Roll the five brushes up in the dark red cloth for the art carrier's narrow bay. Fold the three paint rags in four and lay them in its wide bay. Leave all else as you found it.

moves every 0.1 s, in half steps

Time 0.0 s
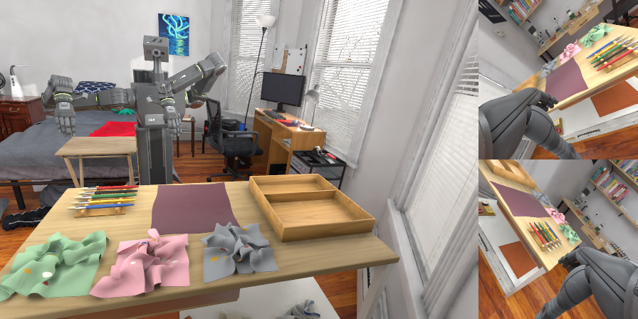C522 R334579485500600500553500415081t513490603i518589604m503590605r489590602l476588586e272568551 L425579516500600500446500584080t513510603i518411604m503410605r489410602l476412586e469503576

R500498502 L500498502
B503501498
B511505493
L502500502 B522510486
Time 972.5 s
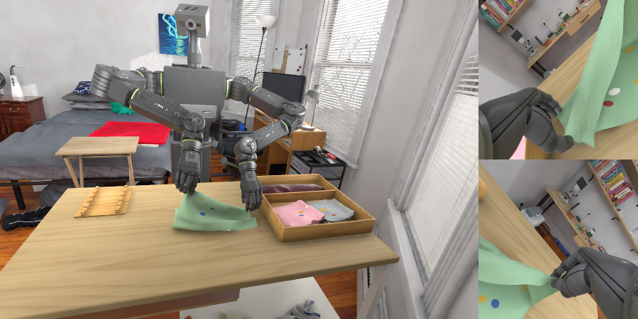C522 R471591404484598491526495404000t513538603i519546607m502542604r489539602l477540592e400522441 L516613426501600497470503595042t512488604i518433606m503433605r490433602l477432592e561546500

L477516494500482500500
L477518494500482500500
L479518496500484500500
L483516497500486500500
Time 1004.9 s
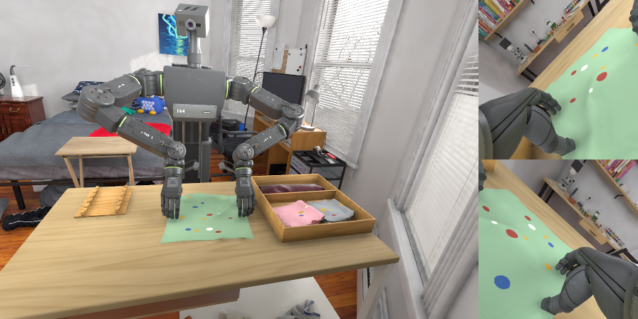C522 R457621421501600498516498401051t513507605i518572605m503571605r490572602l477574592e386540444 L511621430500600497484503599051t513493605i518429605m504429605r489428602l477426591e560548500

R500510502 L500502502
L498500500
L498500500
L500504500
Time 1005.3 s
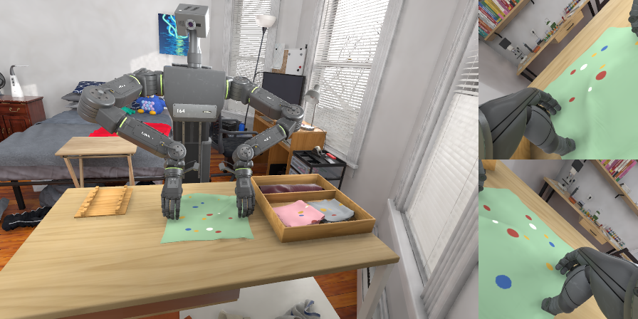C522 R457622421501600498516498401051t512508605i518572605m503571605r490572602l477574592e387540444 L511621430500600497484503599051t513493605i518429605m504429605r489428602l477426591e560549500

R498504500t501499500 L500504500
L500506500
hold
Rt501499500 L500504502
hold
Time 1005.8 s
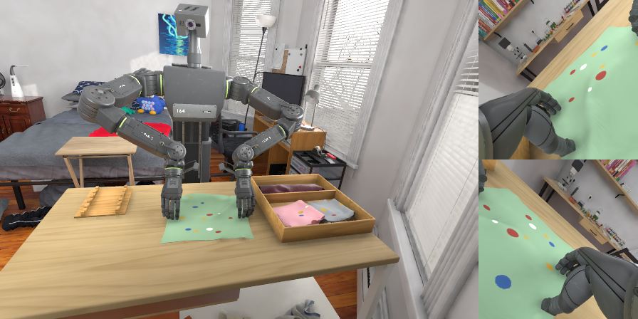C522 R457622421501600498516498401052t512507604i518572605m503571605r490572602l477574592e387541444 L511622430500600498484502599052t512494604i518429605m504429605r489428602l477426591e560549500

Lt501499500
Rt502499500
L500502502t501499500
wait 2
Rt501504500i500496500m500496500r500496500l500497500 Lt501495500i500504500m500504500r500504500l500505500
Rt500510500i500491500m500491500r500490500l500491500 L500504502t500490500i500509500m500509500r500510500l500510500
Rt500513500i500488500m500488500r500488500l500489500 Lt500487500i500512500m500512500r500512500l500512500
Rt500513500i500488500m500488500r500488500l500490499 Lt500488500i500512500m500512500r500512500l500512500
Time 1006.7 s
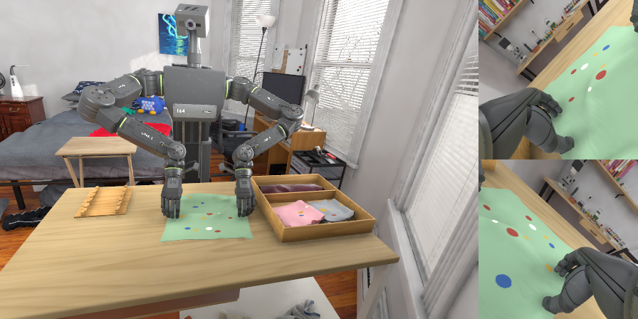C522 R457622421501600498516498401039t512512604i518564605m503564605r490563602l477565592e387541444 L511622430500600498484502599038t512488604i518437605m504437605r489437602l477436592e560549500

Rt500511500i500488500m500488500r500488500l500490500 Lt500489500i500513500m500512500r500512500l500512500
Rt501510500m500490500r500493500l500489500 Lt501490500i500506500m500505500r500508500l500505500
Rt501510500i500494500m500495500r500495500l500495500 Lt501489500i500506500m500506500r500505500l500505500
Rt501503499i500497499m500499499r500495500l500494500 L500504500t501490498i500507498m500504499r500507500l500506500
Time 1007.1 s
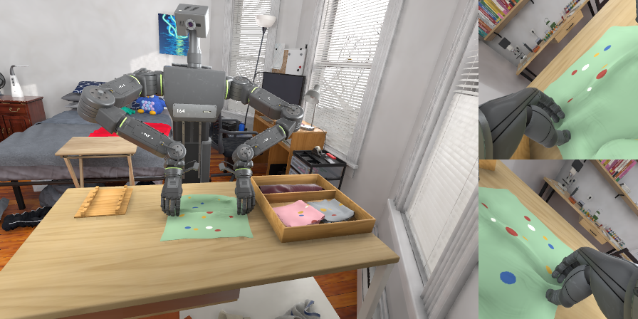C522 R457622421501600498516498401016t512523604i517552606m503552605r490552602l477554592e387541444 L511622430500600498484502599018t512478605i518448606m504447606r489448602l476446592e560549500

Rt502517494i500488496m500494497r500492500l500493500 Lt503476491i499516495m500509497r500507500l500508500
Rt504530486i499481492m501489496l500493500 L500502500t505465481i499522490m500513495r500508500l501507500
Rt505534481i499480490m501488495 Lt504474486i499516493m500510496
Rt504527485i499484492m500492497r500498500l500497500 L500500502t503478488l501503500
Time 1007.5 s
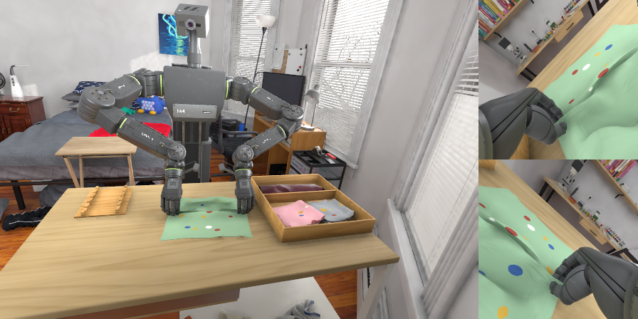C522 R457622421501600498516498401000t513533601i516545603m504545603r490545602l477547592e387541444 L511622429500600498484502599000t513467602i517455604m503454604r489456602l477454592e560549500

R498502502t504525486i500484493r500498500 L500502502t502481491i499514494m500506498r500503500l500503500
Rt503522489i499485494m500494498r500497500l500497500 Lt501486494i499512496m500505499r500503500l500503500
Rt501518492i498487495m501494499r500497500l500497500 L498504502t500491497i497509497r500503500l500503500
R500504502t500512496i497490497m501496500r500497500l500497500 Lt499494499i495506499m501505500r500503500l500503500
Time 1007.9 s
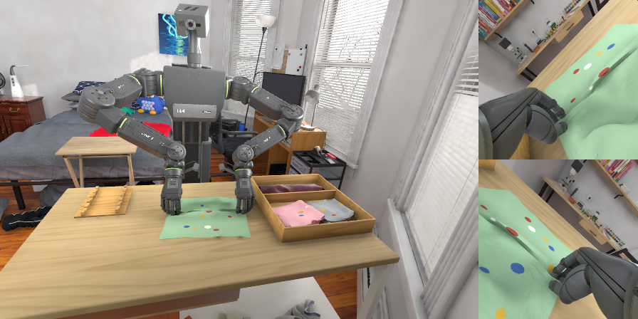C522 R457622421501600497516497401000t515534602i519545604m503544604r490542602l477544592e387541444 L511622430500600497484503599000t514468602i520457605m503454605r489459602l477458592e560549500

R500506502t500508498i498492498r500497500l500497500 Lt500497500i498505499m501504500
Rt500504499i501493498m500498500 Lt500498500i499504499
Rt500503500i501494499r500498500l500498500 L500506502t500498500
R498506502t499501500i500496499m500499500 Lt500499500
